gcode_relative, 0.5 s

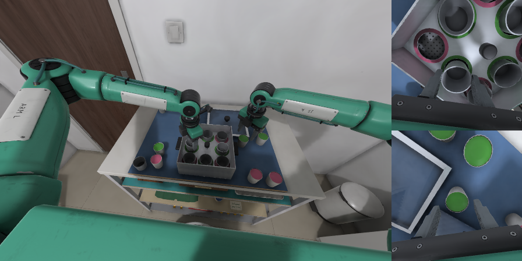R 568 -184 99, -1 0 -100, -71 -70 0, 62. L 486 66 102, 0 0 -100, -82 -57 0, 52. Base. Camera 135 8 567, 67 8 -74, 11 -99 0

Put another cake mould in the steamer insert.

T2 G91 G1 X0.1 Y0.5 Z-14.7 A0.0 B0.2 C0.0 S67.1
